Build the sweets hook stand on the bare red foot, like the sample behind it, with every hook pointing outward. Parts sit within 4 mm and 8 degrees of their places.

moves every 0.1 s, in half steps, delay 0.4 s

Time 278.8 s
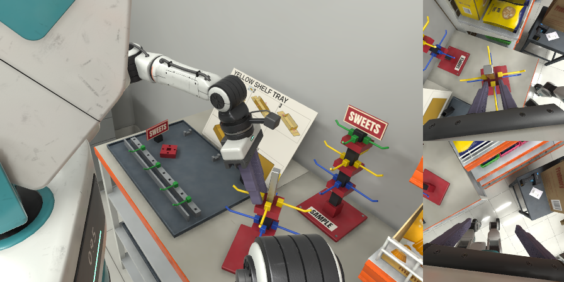C535 R516620288500600500501500400128e519569215 L531632388534593486461500408030e448574442

L508532615497458488500
L510546622499454487500
L510552622500456489500
L511558619500458489500
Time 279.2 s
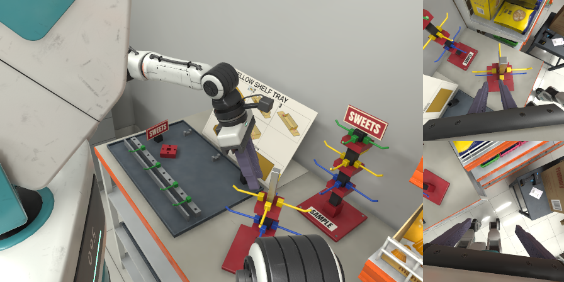C535 R516620288500600500501500400128e519569215 L530628398539592490473500404030e441575444

L510564616501460487500
L507570614503464488500
L506572610504466491500
L506572601503470493500
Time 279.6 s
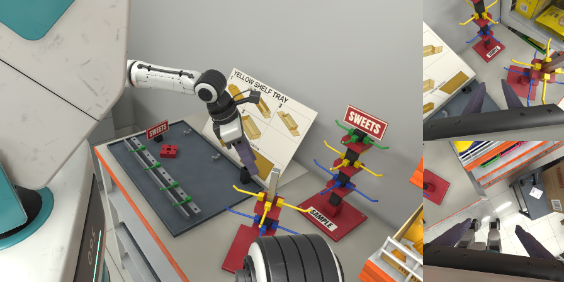C535 R516620288500600500501500400128e519569215 L532638425548588503506500400046e428581445

L506570586503474493500
L505558554502482495500
L505542524502492496500
L501524507
